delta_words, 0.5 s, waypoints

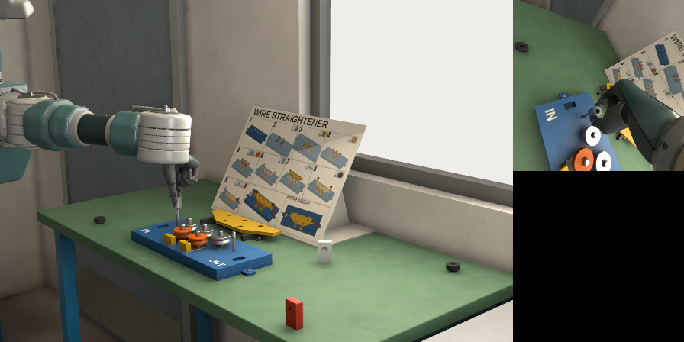R -206 494 1810, 0 100 -1, 19 1 98, 7, tips 15 32 124, 15 63 125, 7 45 63, -10 42 56, -22 42 51. Base. Camera 602, 0 23 97, 100 2 0

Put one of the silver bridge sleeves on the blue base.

R down 11 tipaway 1 close 7t501513496i502487496m500500500r500500500l500500500 B500500500
